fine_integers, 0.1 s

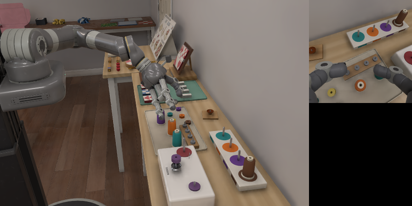R 575 -117 1016, 59 -44 -68, -59 -81 1, 47, tips 0 -36 157, 30 124 157, 0 34 160, -30 125 157. Base. Camera 240 -997 1485, 23 86 -46, 96 -28 -4
57545,-11700,101632,25358,-8232,11094,4654,0,-3621,15739,3034,12421,15684,0,3363,16002,-3035,12466,15706,0,0,0

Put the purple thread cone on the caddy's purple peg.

55773,-6899,100411,25409,-8218,11009,4655,0,-3665,15755,3034,12372,15748,0,3372,15992,-3034,12433,15733,2,0,1
